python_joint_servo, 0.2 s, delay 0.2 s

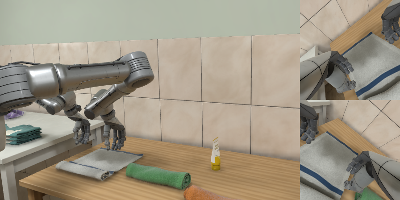R joints 85 46 -103 108 57 -58 95, 642 -105 108, -25 1 -97, 97 -2 -25, 29, tips 15 28 134, 25 73 135, 6 73 135, -11 74 131. L joints 78 44 -93 106 55 -65 89, 646 85 107, -24 0 -97, -97 2 24, 29, tips 15 -28 134, 25 -73 135, 6 -73 135, -12 -74 131. Torso joints 745. Base. Camera -472 -1025 592, 83 52 -19, 53 -85 -5
right.servo_j([1.479, 0.804, -1.805, 1.883, 0.989, -1.019, 1.655])
right.gripper.move(0.029)
right.move_thumb(0.015, 0.028, 0.134)
right.move_index(0.025, 0.073, 0.135)
right.move_middle(0.006, 0.073, 0.135)
right.move_ring(-0.011, 0.074, 0.131)
left.servo_j([1.358, 0.768, -1.628, 1.850, 0.961, -1.128, 1.545])
left.gripper.move(0.029)
left.move_thumb(0.015, -0.028, 0.134)
left.move_index(0.025, -0.073, 0.135)
left.move_middle(0.006, -0.073, 0.135)
left.move_ring(-0.012, -0.074, 0.131)
torso.move(0.745)
base.move(0.000, 0.000, 0.000)

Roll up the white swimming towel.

right.servo_j([1.471, 0.779, -1.799, 1.810, 0.978, -0.995, 1.617])
right.gripper.move(0.031)
right.move_index(0.025, 0.074, 0.135)
right.move_middle(0.006, 0.074, 0.135)
right.move_ring(-0.011, 0.075, 0.131)
left.servo_j([1.360, 0.742, -1.623, 1.773, 0.964, -1.107, 1.503])
left.gripper.move(0.032)
left.move_thumb(0.015, -0.027, 0.134)
left.move_index(0.025, -0.075, 0.135)
left.move_middle(0.007, -0.074, 0.135)
left.move_ring(-0.012, -0.076, 0.131)
